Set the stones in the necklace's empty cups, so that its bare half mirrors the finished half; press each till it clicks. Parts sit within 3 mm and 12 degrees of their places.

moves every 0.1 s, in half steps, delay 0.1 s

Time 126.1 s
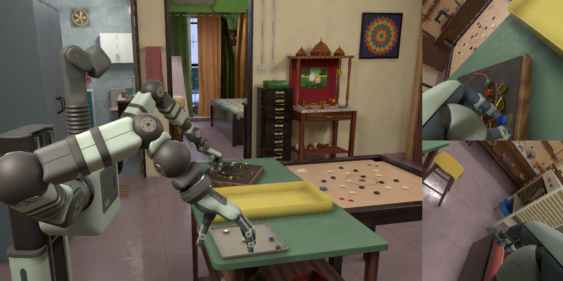C513 R506589415500600500600500498081t513490603i518589604m503590605r489590602e420548393 L500627650500600499414500450005t513473604i514449605m506462553r492464547e441531601

L485502585499446502500
L485504579499446502500
L487506567502446501500
L489508553502452501500
L491510539500460500500
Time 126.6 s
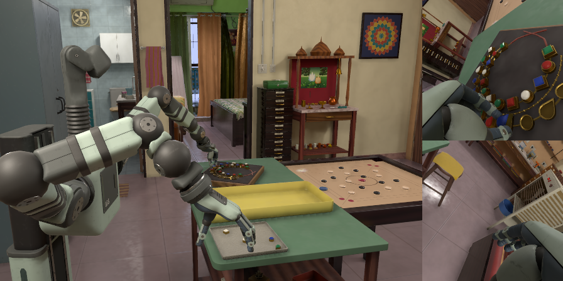C513 R506589416500600500600500498081t513490603i518589604m503590605r489590602e420548393 L496629672500600500452500412005t514473604i514449605m506462553r492464547e447539605

L494510523500472500500
L496508511500482500500
L497506503
hold
L498498499503500499500
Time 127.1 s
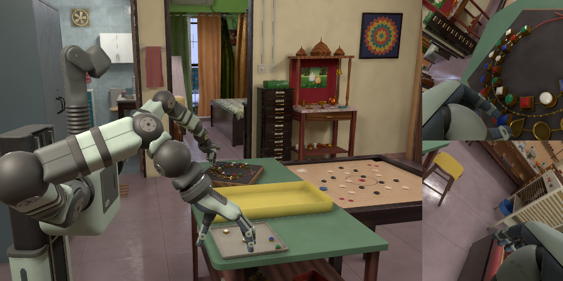C513 R506589416500600500600500498081t513490603i518589604m503590605r489590602e420548393 L495631675500600499466499406005t514473604i514449605m506462553r492464547e450542606

hold
L498498499500500500500
L498502499
L496506499
L497510497500498500500
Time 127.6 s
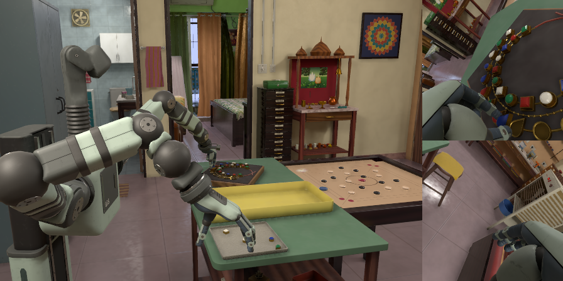C513 R506589416500600500600500498081t513490603i518589604m503590605r489590602e420548393 L495632675500600500466500406005t514473604i514449605m506462553r492464547e450542606

L497514497
L496516499
L498514499
L498508499
L498504499
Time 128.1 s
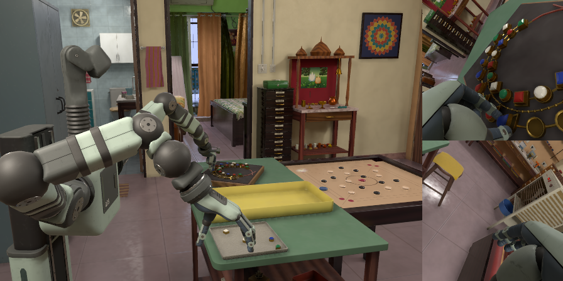C513 R506589416500600500600500498081t513490603i518589604m503590605r489590602e420548393 L495635675500600500467500406005t514473604i514449605m506462553r492464547e451544606

L499504497
L499504497
L498502499
L497502501
hold
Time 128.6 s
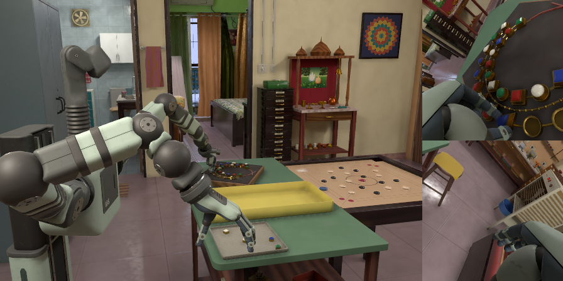C513 R506589415500600500600500498081t513490603i518589604m503590605r489590602e420548393 L495636675500600500466500406005t514473604i514449605m506462553r492464547e452545607

L498502499
hold
hold
Lt501493498i500506498
Lt500498500i500502500
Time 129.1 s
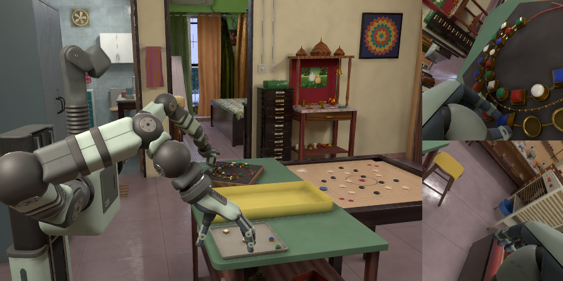C513 R506589415500600500600500498081t513490603i518589604m503590605r489590602e420548393 L495636675500600500466500406005t514473604i514449605m506462553r492464547e452545607

L498500499t500501500i500499500
hold
Lt500501500i500499500
Lt500501500
Lt500503500i500497500
Lt500504500i500496500
hold
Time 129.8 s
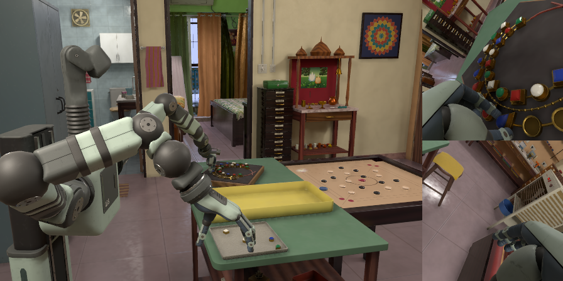C513 R506589416500600500600500498081t513490603i518589604m503590605r489590602e420548393 L495637675500600500467500406010t513477604i513445605m506462553r492464547e452545607

Lm500501504r500501503
Lm500500505r500501504
L498490499i499500500m500500505r500501504
L497484501t499500500m500500505r500501505
L499480502499500497500m500500502r500501504
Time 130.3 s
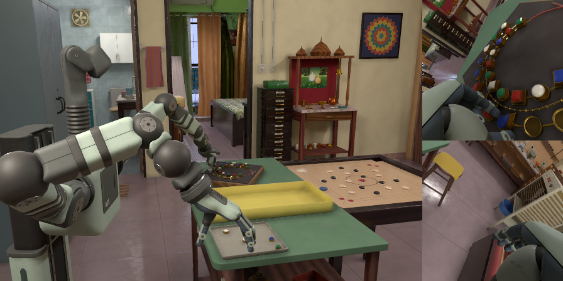C513 R506589416500600500600500498081t513490603i518589604m503590605r489590602e420548393 L495635675500600500467500406013t513479604i513443606m506463558r492466552e451544606

L501480504497500495500m500500502r500501504
L504486514496500492500m500500502
L506492521497500491500r500500501
L506500519498500493500
L505502512m500500501
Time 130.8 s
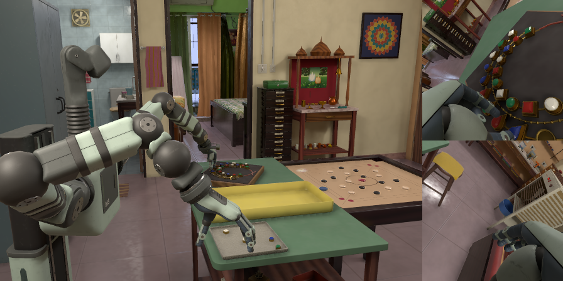C513 R506589416500600500600500498081t513490603i518589604m503590605r489590602e420548393 L497633679506600497467499406013t512479604i513443606m506463561r492466555e449545609

L500506506501500498500
L500508500
L499510497
L498516499t501500500
L498520499
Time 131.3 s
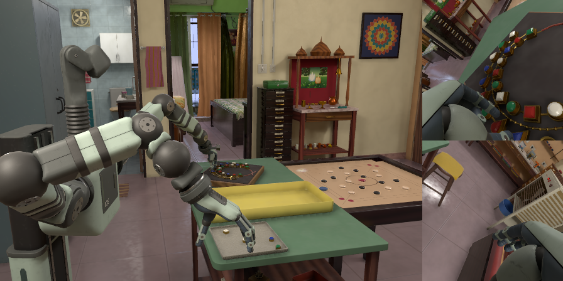C513 R506589415500600500600500498081t513490603i518589604m503590605r489590602e420548393 L497634679507600498467500406012t512478604i513443606m506463562r492466555e449546610

L498526499
L497526501
hold
Lt503502502
hold
L496520499
L498500493499502502500
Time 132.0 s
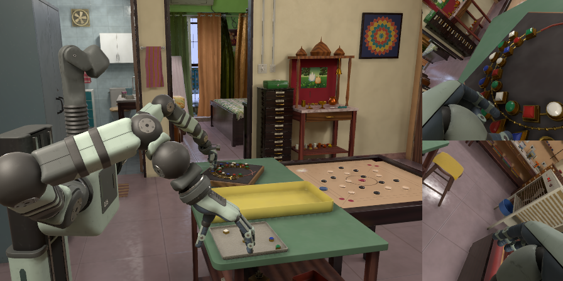C513 R506589415500600500600500498081t513490603i518589604m503590605r489590602e421548393 L497634679507600498466500406012t511478604i513443606m506463562r492466555e449547611

L504476482499508502500t504503501
L512464462502516501500
L517464436503522499500t499500499
L521474410503528499500
L529484392500534500500
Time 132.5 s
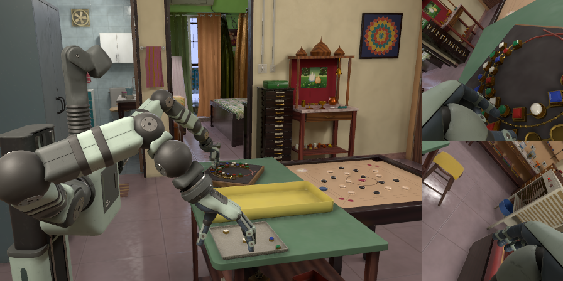C513 R506589416500600500600500498081t513490603i518589604m503590605r489590602e420548393 L501628669506600497454500411014t514479605i513443606m506463562r492466555e447537603

L536492383499536502500
L536496383500536500500
L536498383500538500500
L533498385502538501500
L533498385502536501500
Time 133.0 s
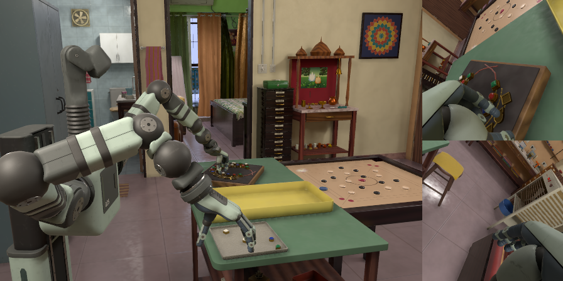C513 R506589415500600500600500498081t513490603i518589604m503590605r489590602e420548393 L510627638504600496427500432013t513479604i513443606m506463562r492466555e448530591

L534498383500536500500
L534498383500536500500
L533498385502536501500
L533500385500538500500
L533500385500538500500
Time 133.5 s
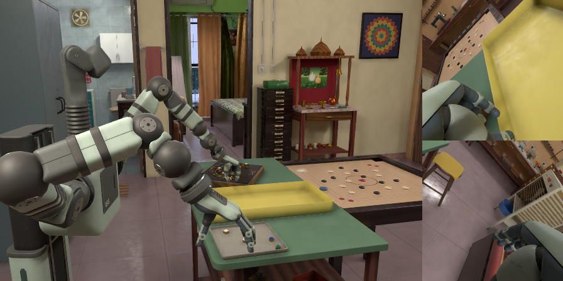C513 R506589415500600500600500498081t513490603i518589604m503590605r489590602e420548393 L520626607502600497408500460013t513479604i513443606m506463562r492466555e451527579

L535498385500536500500
L535498385502536501500
L533498385502536501500
L531498384500538500500
L533496385500538500500
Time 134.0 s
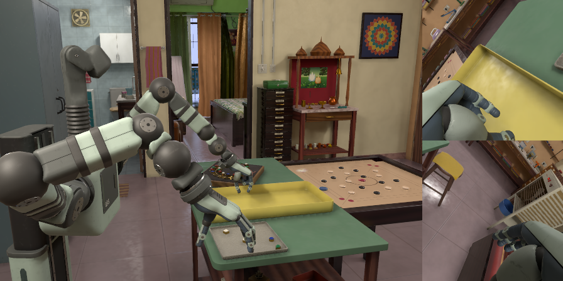C513 R506589415500600500600500498081t513490603i518589604m503590605r489590602e420548393 L529627575500600498400500493013t513479604i513443606m506463562r492466555e456528567

L533498385501536498500
L533498385501536498500
L533500387503536499500
L533504387501536498500
L532508390500536500500
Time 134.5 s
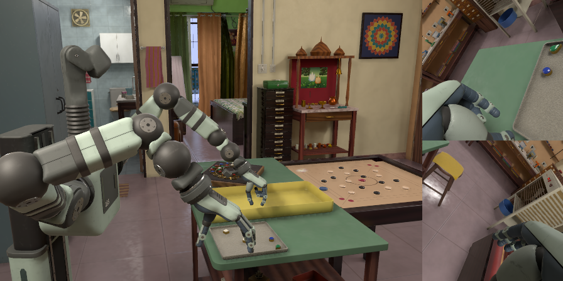C513 R506589415500600500600500498081t513490603i518589604m503590605r489590602e420548393 L539627544500600499404500527013t513479604i513443606m506463562r492466555e462534556

L527516404500538500500
L523524423501536498500
L515530448501530498500
L507532471501524498500
L502524488501516498500
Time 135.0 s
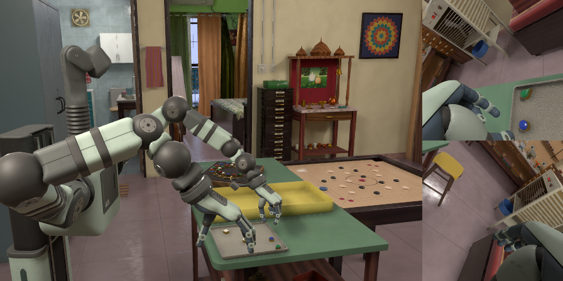C513 R506589415500600500600500498081t513490603i518589604m503590605r489590602e420548393 L545633523499600500417500556013t513479604i513443606m506463562r492466555e470545551

L499514497501508498500
hold
hold
hold
L501508504
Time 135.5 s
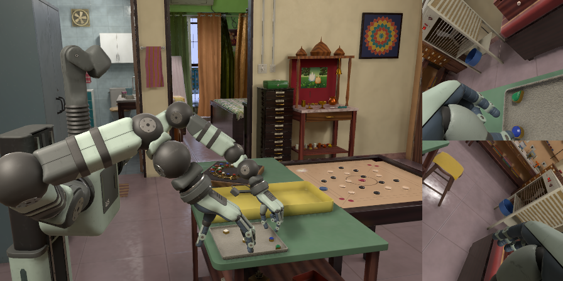C513 R506589415500600500600500498081t513490603i518589604m503590605r489590602e420548393 L546636521500600500420500560013t513479604i513443606m506463562r492466555e471546551

L500518506
L500526506
L500528506497500501500
L501524504
L499520504
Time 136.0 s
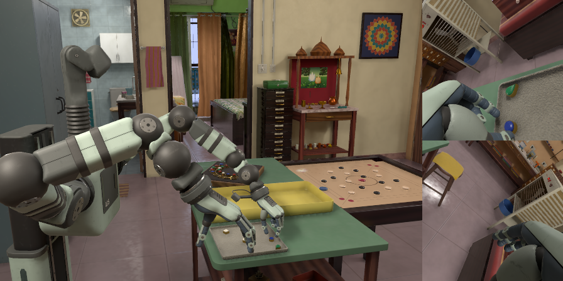C513 R506589415500600500600500498081t513490603i518589604m503590605r489590602e420548393 L546642522499600499420500560013t513479604i513443606m506463562r492466555e473551552

L497514501
L497510501
L497506501
hold
hold
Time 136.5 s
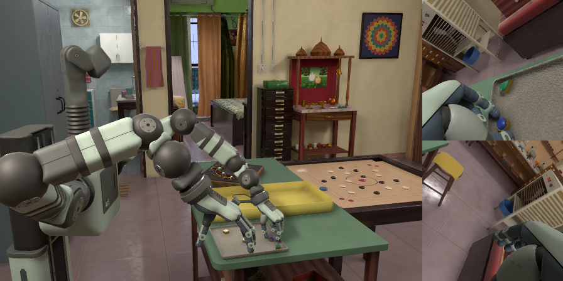C513 R506589415500600500600500498081t513490603i518589604m503590605r489590602e420548393 L546645522500600499420500560013t513479604i513443606m506463562r492466555e474552552

hold
Lt499496500i500504500
L497500501t499495500i500506500
Lt500495500
Lt500495500i501506500
Lt500498500i500503500
Lt501496499i501506498
Lt501492497i502509496m500500498r500500498
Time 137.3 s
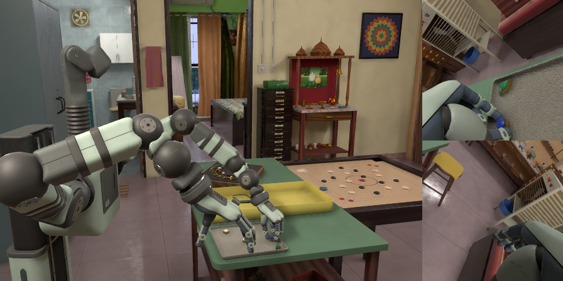C513 R506589415500600500600500498081t513490603i518589604m503590605r489590602e420548393 L546645522500600499420500560006t512474605i513448606m506463562r492466555e474553552

Lm500500497
L499494502t501490497i501509497r500500497
L499488502m500500497
L496472505m500500497r500500498
L494456511r500500498
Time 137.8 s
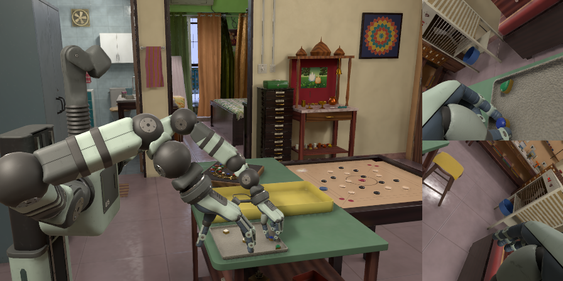C513 R506589415500600500600500498081t513490603i518589604m503590605r489590602e420548393 L546644522500600499420500560005t513474604i513450605m506463558r492466552e473551552

L489444526500498500500
L482434549500496500500m500500498r500500498
L474440574500496500500
L468454597500496500500m500500498r500500498
L464474610m500500498r500499498
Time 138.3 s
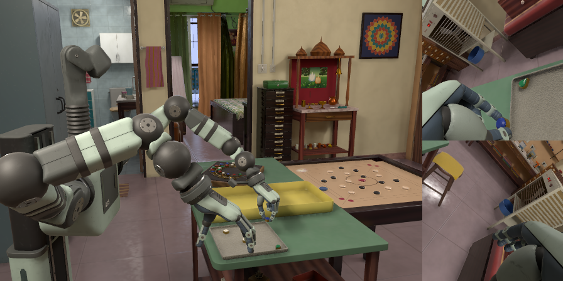C513 R506589415500600500600500498081t513490603i518589604m503590605r489590602e420548393 L542629535500600499419500558005t513474604i513450605m506463555r492466550e466538560

L463488614500498500500
L462496616500496500500
L462498616
L462500616500496500500m500499499r500499499
L462500616
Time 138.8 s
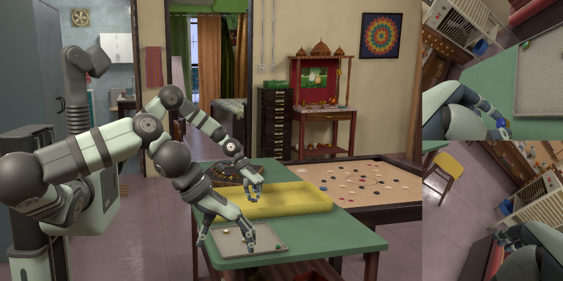C513 R506589415500600500600500498081t513490603i518589604m503590605r489590602e420548393 L533626565500600499417500556005t513474604i513450605m506463554r492465548e460534577

L462500616502496501500
L462500616
L460500615500496500500
L460500615500496500500
L462500616
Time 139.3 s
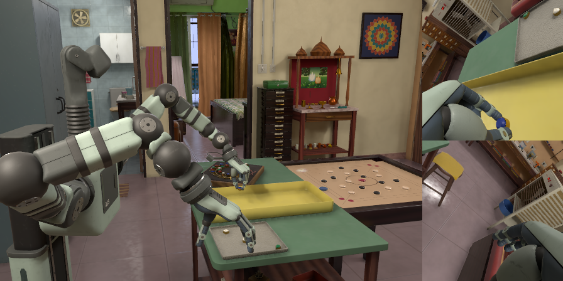C513 R506589415500600500600500498081t513490603i518589604m503590605r489590602e420548393 L523627596500600499415500553006t513474604i513450605m506462553r492464547e453535594

L461500613502498501500
L461500613502496501500
L461498613500496500500
L461498613500496500500
L460500615
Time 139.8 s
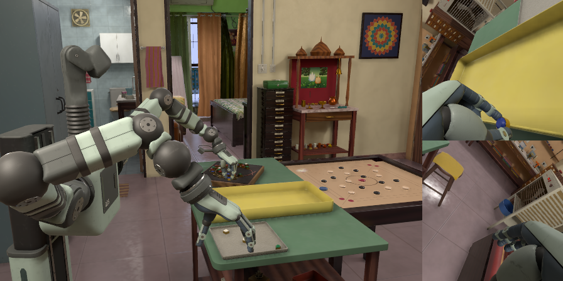C513 R506589415500600500600500498081t513490603i518589604m503590605r489590602e420548393 L513627627500600499414500550006t513474604i513450605m506462553r492464547e445543611

L461502613502496501500
L461504613
L466504605500496500500
L470506591
L474506574502496501500
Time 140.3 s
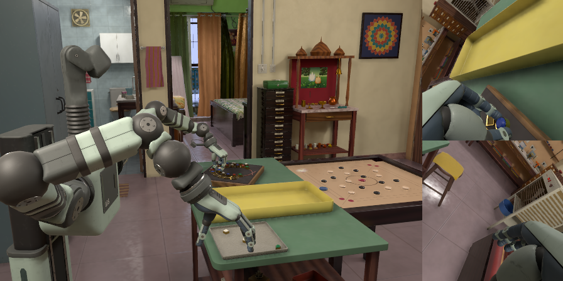C513 R506589416500600500600500498081t513490603i518589604m503590605r489590602e420548393 L504628656500600499412500548006t513474604i513450605m506462553r492464547e436560626

L480508555
L487508534
L493508516501498498500
L497504503
L498500499
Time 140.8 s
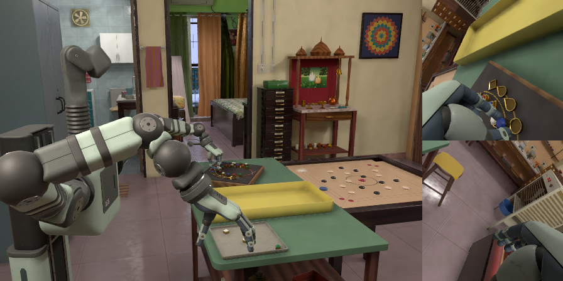C513 R506589416500600500600500498081t513490603i518589604m503590605r489590602e421548393 L500630667500600499411500546006t513474604i513450605m506462553r492464547e434569630

hold
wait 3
L499496496
L498496493
hold
hold
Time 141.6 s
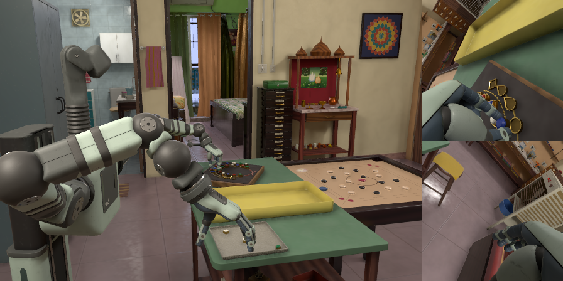C513 R506589416500600500600500498081t513490603i518589604m503590605r489590602e421548393 L500630667500600500411500546006t513474604i513450605m506462553r492464547e434569630

L499498497
hold
L499500497
L501508496
L501514496
L501516496
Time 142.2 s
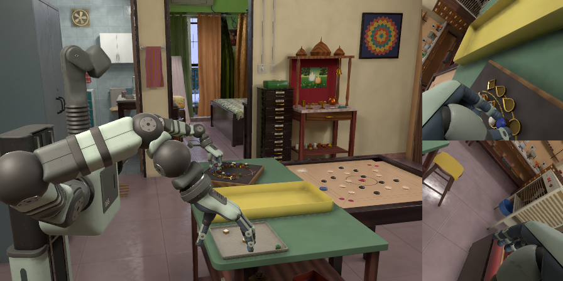C513 R506589416500600500600500498081t513490603i518589604m503590605r489590602e420548393 L501632667500600500411500546006t513474604i513450605m506462553r492464547e435569630

L501514496
L499512497
L499508497
L499504497
L499504497
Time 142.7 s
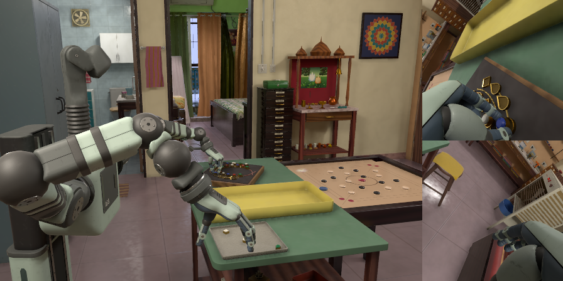C513 R506589416500600500600500498081t513490603i518589604m503590605r489590602e420548393 L501636666500600500411500546006t513474604i513450605m506462553r492464547e436571630

hold
L499502497
hold
hold
L498502499
hold
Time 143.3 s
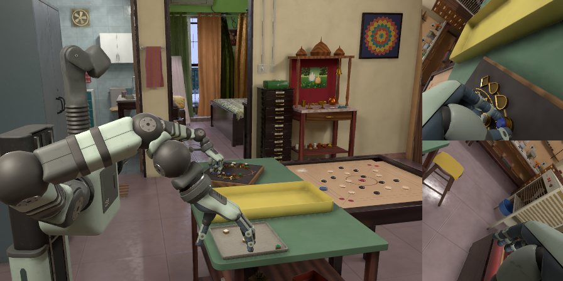C513 R506589416500600500600500498081t513490603i518589604m503590605r489590602e421548393 L501636666500600500411500546006t513474604i513450605m506462553r492464547e436571630

Li501507498r500499500
hold
Lt501495499i501504499
L496500499t500499500i500501500r500501500
Lt500501500i500499500r500501500
Lt500501500
Lt500501500
Lt500501500i500499500
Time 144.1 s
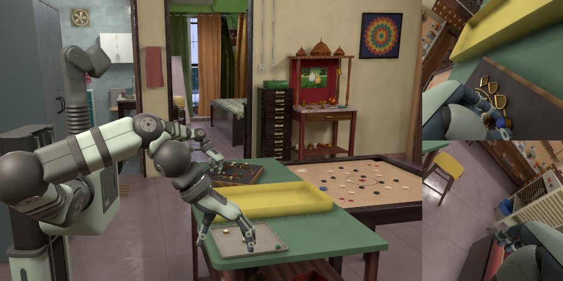C513 R506589416500600500600500498081t513490603i518589604m503590605r489590602e421548393 L501637666500600500411500546008t512476604i513448605m506462553r492464547e436571630

Lt500504500i499496500
Lt500505500
Lt500503500
Lt501500500i500498500m500500502r500501503
L499494497t500499500m500501505r500501504
L499486497i500499500m500501504r500502505
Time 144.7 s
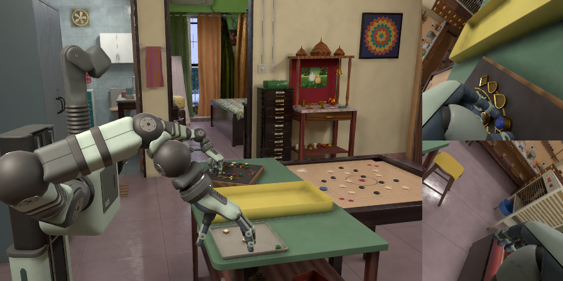C513 R506589416500600500600500498081t513490603i518589604m503590605r489590602e421548393 L501637666500600500411500546014t513479604i512444605m506462554r492465548e436571630

L499480497i500499500m499501506r500501505
L501478496499500502500m499499503r500500504
L508482494497500503500m499499503r500500503
L516488490492500506500m500500502
L518494491490500505500m500500502
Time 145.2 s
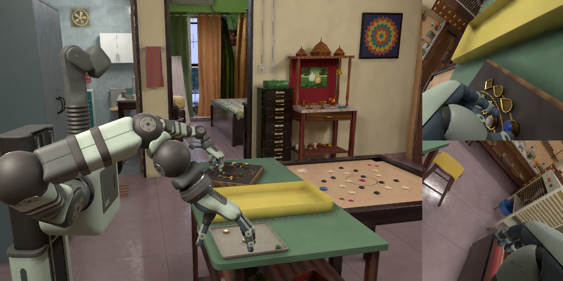C513 R506589416500600500600500498081t513490603i518589604m503590605r489590602e420548393 L502633666498600498411500546014t512479604i513442605m505462560r492466555e437572629

L513500492
L506504494m500500501
L501504496
L499506497
L498510499m500501501
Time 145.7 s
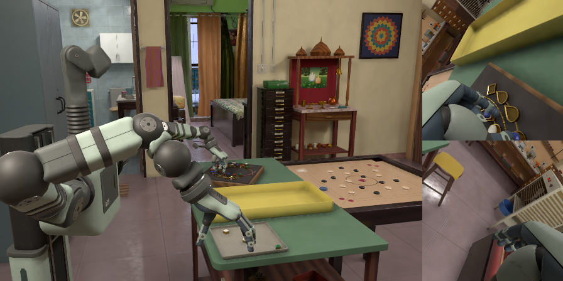C513 R506589416500600500600500498081t513490603i518589604m503590605r489590602e420548393 L505633664497600494411500546014t512479604i513442605m505463561r492466555e439575629

L498516499
L496522499t500499500m500500501
L496524499
hold
L497524501
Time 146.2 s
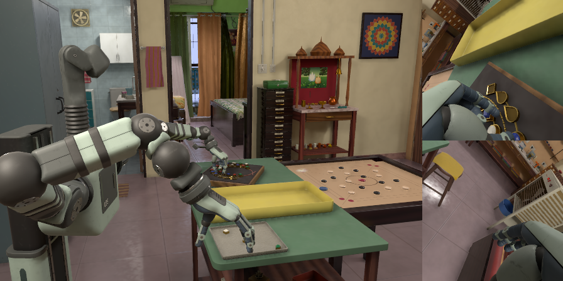C513 R506589415500600500600500498081t513490603i518589604m503590605r489590602e421548393 L505634664497600495411499546014t512480604i513442605m505463562r492466555e439575629

hold
Lt501497501
L497512497
L497488489496498499500
L503470472496496499500t502496500
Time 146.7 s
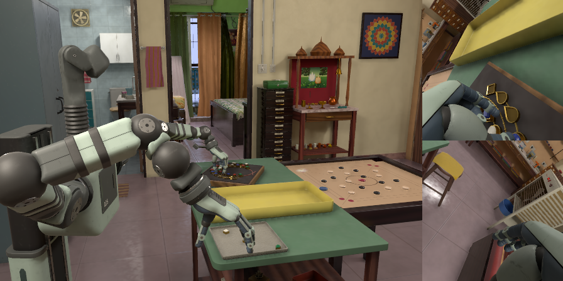C513 R506589415500600500600500498081t513490603i518589604m503590605r489590602e421548393 L506634663496600495411499546015t512480605i513442605m505463563r492466555e439573629

L505462447499494497500t501498500
L505466420501492496500t500500499
L509476396501488498500t499501500e507386446
L514486380500484500500
L514494374500484500500
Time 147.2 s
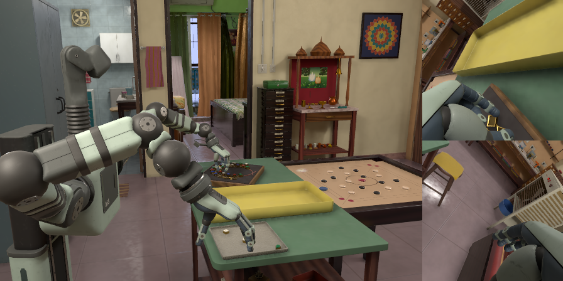C513 R506589415500600500600500498081t513490603i518589604m503590605r489590602e420548393 L509627644498600494408500538012t513478605i513442605m505463563r492466555e440547617

L512498373500486500500t500501500
L514500372500486500500
L514500372501486498500
L514500372501486498500
L514498372500486500500
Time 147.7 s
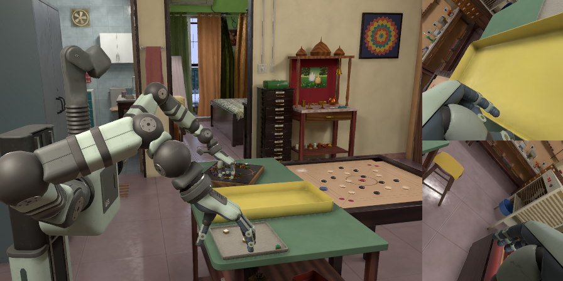C513 R506589416500600500600500498081t513490603i518589604m503590605r489590602e421548393 L512627611499600496403500525013t512479605i513442605m505463563r492466555e445530596

L516498373500486500500
L516500373500486500500
L514500374500486500500
L514498374500486500500
L516498375500486500500
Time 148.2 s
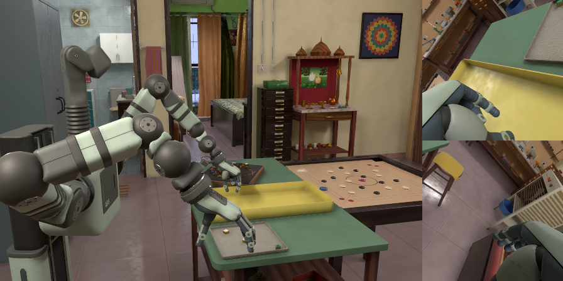C513 R506589415500600500600500498081t513490603i518589604m503590605r489590602e420548393 L517627580500600497401500513013t512479605i513442605m505463563r492466555e448525578

L516500375500486500500
L514500374500486500500e504506403
L514502374500486500500e502512410
L515506377500486500500e508518435
L514512385502486501500e521524461
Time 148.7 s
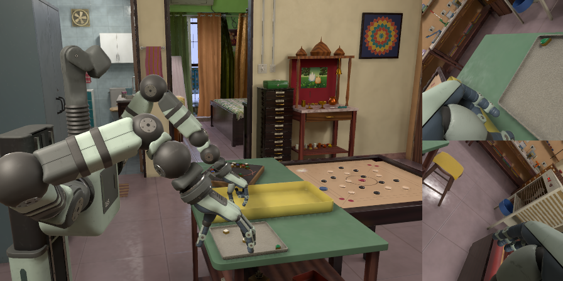C513 R506589415500600500600500498081t513490603i518589604m503590605r489590602e420548393 L521627543500600499400500499013t512479605i513442605m505463563r492466555e450526548

L513520401500484500500e532530473
L508528425500486500500e537536476
L503534451500488500500e535536484
L500532473500492500500e532532492
L501522490500496500500e523522501
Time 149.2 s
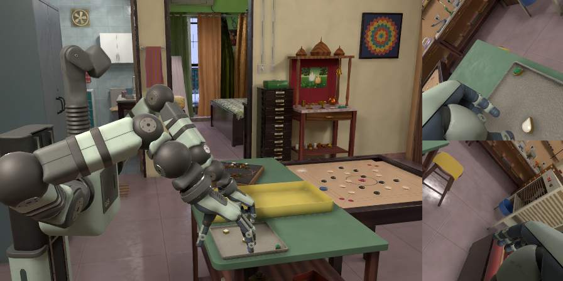C513 R506589415500600500600500498081t513490603i518589604m503590605r489590602e420548393 L524634522500600500401500487013t512479605i513442605m505463563r492466555e459534543

L500510500500498500500e515514505
Le508508502
hold
hold
hold
hold
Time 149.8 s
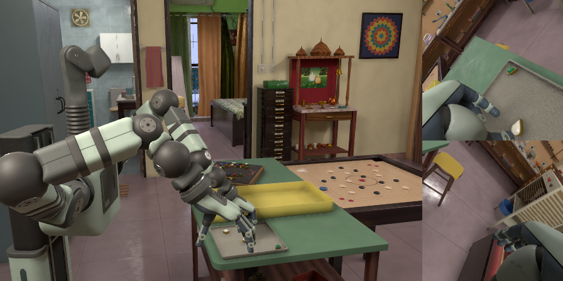C513 R506589415500600500600500498081t513490603i518589604m503590605r489590602e420548393 L524636521500600500401500486013t512479605i513442605m505463563r492466555e460535544

L498500506
hold
L498500506
hold
hold
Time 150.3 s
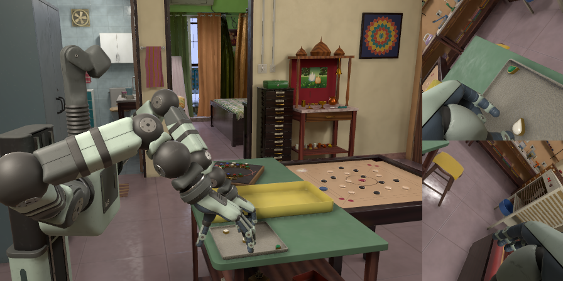C513 R506589415500600500600500498081t513490603i518589604m503590605r489590602e420548393 L525636522500600500401500486013t512479605i513442605m505463563r492466555e460535544

hold
L497504501
L496512501
L496520501
L497524503
L497524503
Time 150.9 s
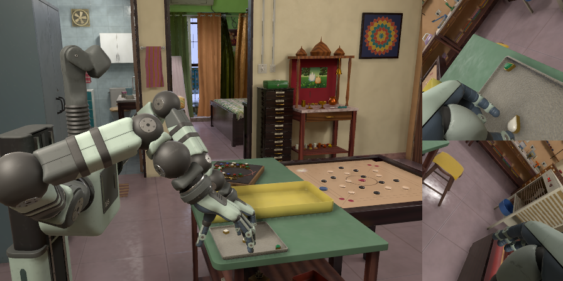C513 R506589415500600500600500498081t513490603i518589604m503590605r489590602e420548393 L524640521500600500401500486013t512479605i513442605m505463563r492466555e461537543

L497522501
L499516502
L499510502
hold
L497502501
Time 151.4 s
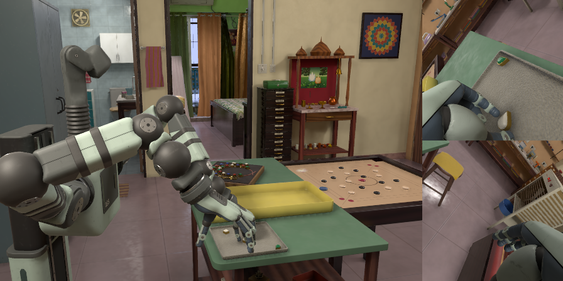C513 R506589415500600500600500498081t513490603i518589604m503590605r489590602e420548393 L524644521500600500401500486013t512479605i513442605m505463563r492466555e464540542

hold
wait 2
Lt500495500i500504500
Lt500494500i500506500
Lt500494500
Lt500494500i501506500
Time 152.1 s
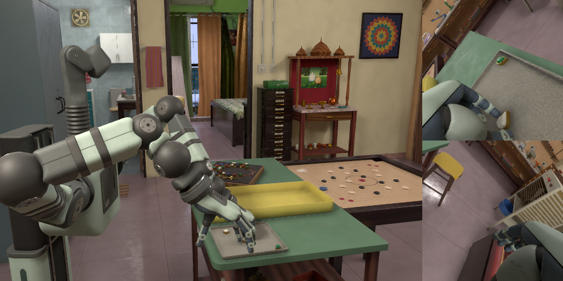C513 R506589415500600500600500498081t513490603i518589604m503590605r489590602e420548393 L524645521500600500401500486007t513475605i513446606m505463563r492466555e464540542

hold
Lt501495498i501505498m500500499
Lt501491497i501509497m500500497r500500498
hold
L499496502t501490497i501510497m500500497r500500497
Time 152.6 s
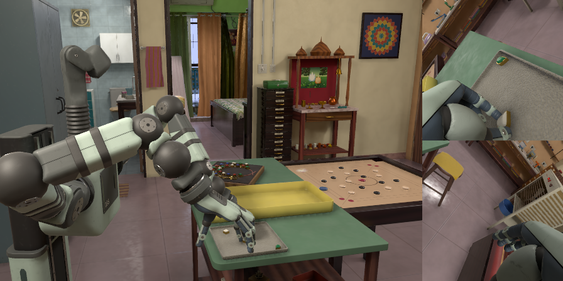C513 R506589415500600500600500498081t513490603i518589604m503590605r489590602e420548393 L524645521500600500401500486004t513473605i513448605m505463561r492466554e464540542

L499488504m500500497
L498474506501496498500r500500498
L494458511500492500500m500500497r500500498
L493444527500490500500
L491434552500488500500m500500497r500500498
